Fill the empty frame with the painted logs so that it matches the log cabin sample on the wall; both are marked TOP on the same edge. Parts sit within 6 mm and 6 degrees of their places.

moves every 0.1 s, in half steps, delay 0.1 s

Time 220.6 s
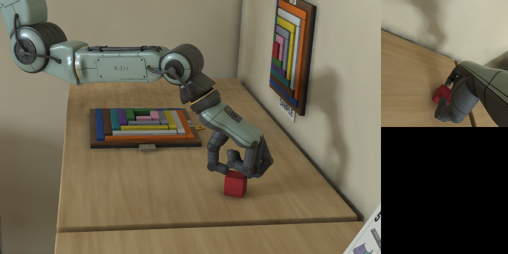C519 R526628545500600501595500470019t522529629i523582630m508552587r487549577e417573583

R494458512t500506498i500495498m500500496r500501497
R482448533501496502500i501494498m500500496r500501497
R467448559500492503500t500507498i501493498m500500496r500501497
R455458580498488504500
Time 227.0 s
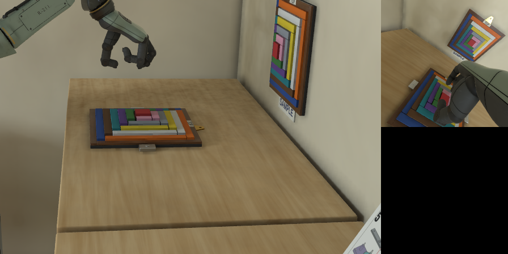C519 R458597647495600508598503517029t522523629i522590630m508553590r487548580e368579590

R485476511
hold
hold
hold
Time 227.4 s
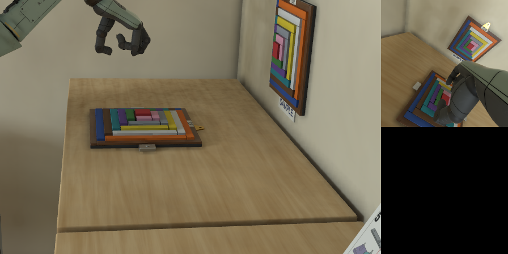C519 R455591649495600508598504517029t522523629i522590630m508553590r487548580e371580591

hold
hold
hold
hold
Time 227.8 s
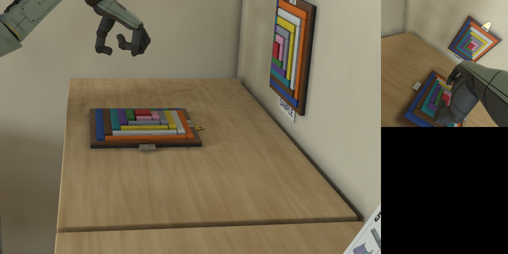C519 R455592649494600508598504517029t522523629i522590630m508553590r487548580e372580591

hold
hold
hold
hold
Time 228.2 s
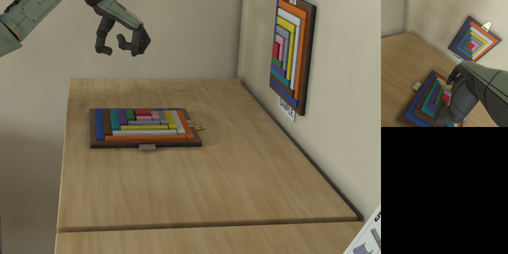C519 R455592649494600508598504517029t522523629i522590630m508553590r487548580e372580591

done
